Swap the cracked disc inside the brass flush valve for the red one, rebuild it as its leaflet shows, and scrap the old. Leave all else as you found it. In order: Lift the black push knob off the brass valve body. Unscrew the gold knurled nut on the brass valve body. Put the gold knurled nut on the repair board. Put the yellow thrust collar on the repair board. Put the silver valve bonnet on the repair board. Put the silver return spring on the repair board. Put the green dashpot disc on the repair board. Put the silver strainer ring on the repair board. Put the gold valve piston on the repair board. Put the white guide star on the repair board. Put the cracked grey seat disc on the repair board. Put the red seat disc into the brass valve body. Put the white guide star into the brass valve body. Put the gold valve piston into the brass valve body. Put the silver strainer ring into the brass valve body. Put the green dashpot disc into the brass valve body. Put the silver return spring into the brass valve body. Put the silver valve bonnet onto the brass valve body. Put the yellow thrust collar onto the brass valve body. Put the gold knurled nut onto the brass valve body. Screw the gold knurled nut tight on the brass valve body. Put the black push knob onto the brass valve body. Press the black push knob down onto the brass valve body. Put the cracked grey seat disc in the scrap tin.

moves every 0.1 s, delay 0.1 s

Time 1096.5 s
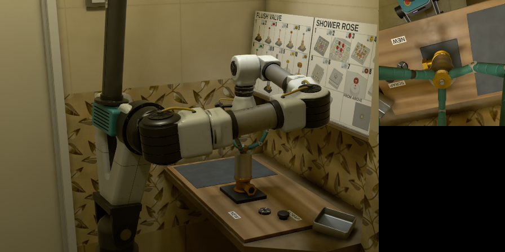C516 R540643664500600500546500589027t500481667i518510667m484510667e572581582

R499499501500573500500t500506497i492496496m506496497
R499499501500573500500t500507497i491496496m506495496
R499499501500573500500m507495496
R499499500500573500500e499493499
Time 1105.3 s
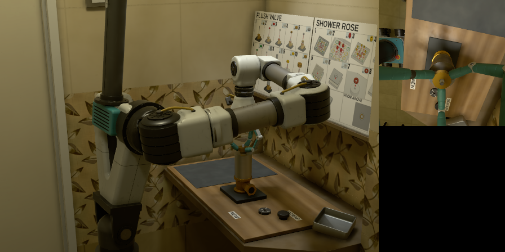C516 R540643664500600500600500505026t500480667i516510667m483509667e572578582

R499498501500573500500
R499498501500573500500
R499498501500573500500e499491498
R499499500500574500500
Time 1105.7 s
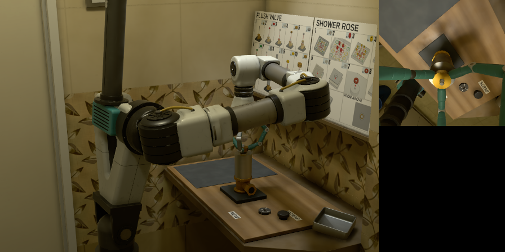C516 R540643664500600500563500422026t500481667i516510667m483509667e571576581

R499499500500574500500
R499499500500573500500
R499499500500573500500
R499499500500573500500e499490497
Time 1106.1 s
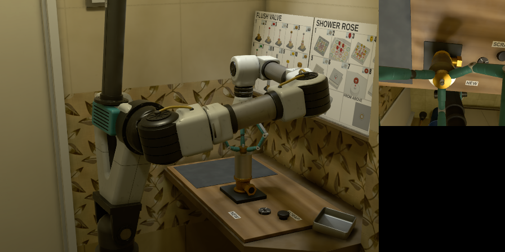C516 R540643664500600500494500400026t500481667i517510667m483509667e571573581

R499499500500573500500
R499499500500573500500
R499499500500573500500
R499498500500573501500
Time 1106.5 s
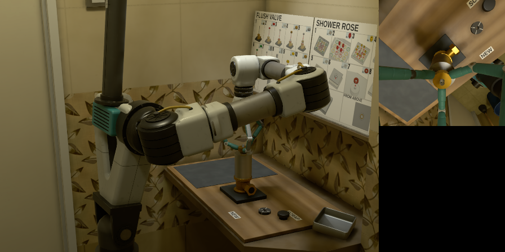C516 R540644664500600500416500445026t500481667i517510667m483509667e570570581

R499498500500573500500
R499498500500573500500e497487498
R499499500500573500500
R499498500500574500500
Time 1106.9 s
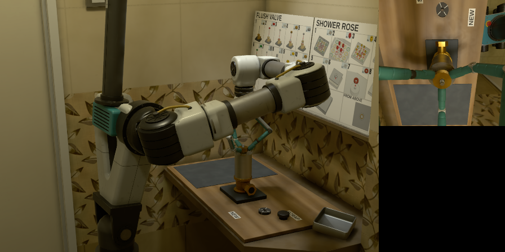C516 R540644664500600500403500526026t500481667i517510667m483510667e569566580

R498499500500570500500
R498499500500550500500
R498498500500527500500
hold
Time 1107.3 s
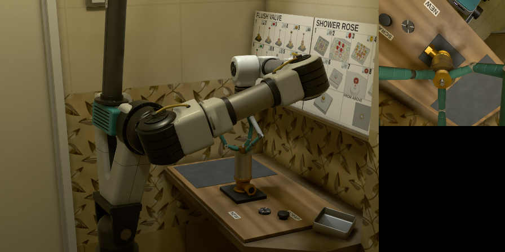C516 R540644664500600500449500586026t500481667i517510667m483510667e568562580

R498498500500503500500
hold
hold
hold
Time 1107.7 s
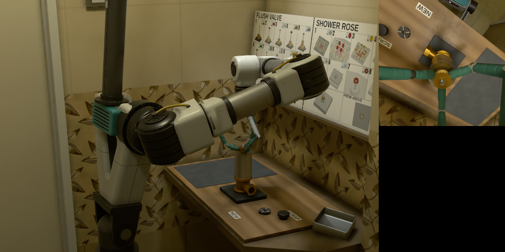C516 R540643664500600500457500590027t500480667i517510668m483510667e568562580

Rt500503499i496497498m504497498
Rt500499500i499500500m501500500
Ri501500500m499500500
R499499500t500499500i501501500m498501500
Rt500498500i502501500
Rt500497500i503501500m498502500
hold
Ri502501500m498501500
R498499500500488500500
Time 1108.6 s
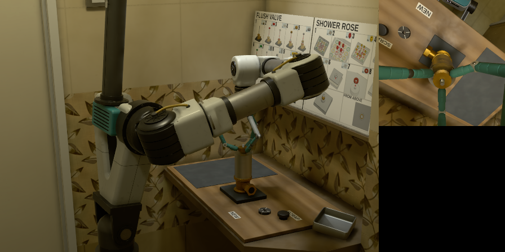C516 R540643664500600500457500590034t500476667i520512668m480512667e568562580

R498499500500465500500
R498499501500445500500
R499499501500433500500
R499499501500429500500e504512499
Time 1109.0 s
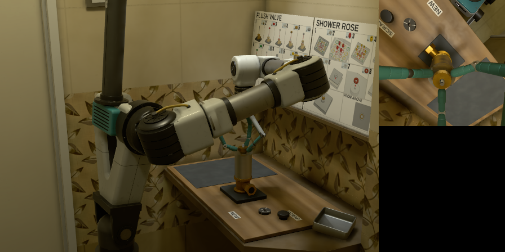C516 R540643664500600500431500573036t500476667i521512668m479512667e569564580

R499499500500427500500
R498499500500427500500
R499499500500427499500
R499499500500427499500
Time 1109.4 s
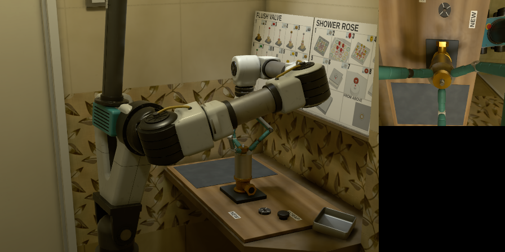C516 R540643664499600500400499499036t500476667i521512668m479512667e570568580

R498499500500427500500
R498499500500427500500e502509500
R498499501500427500500
R499499500500427500500
